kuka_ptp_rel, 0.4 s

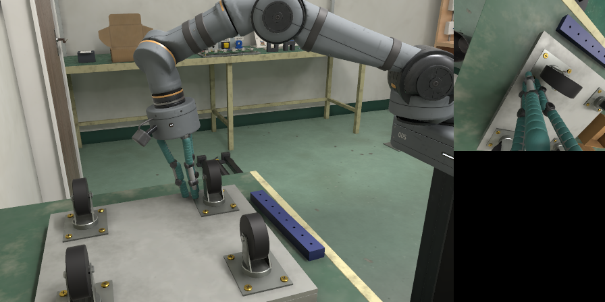R joints -23 46 61 54 -27 88 56, 612 -120 826, -16 4 -99, -96 25 16, 14. Torso joints 697. Base. Camera 754 652 1215, -26 -90 -36, -96 29 -2

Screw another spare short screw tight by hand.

PTP_REL {A1 -1.58, A2 4.86, A3 0.79, A4 -1.62, A5 3.31, A6 0.76, A7 21.66}
GRIP(0.3)
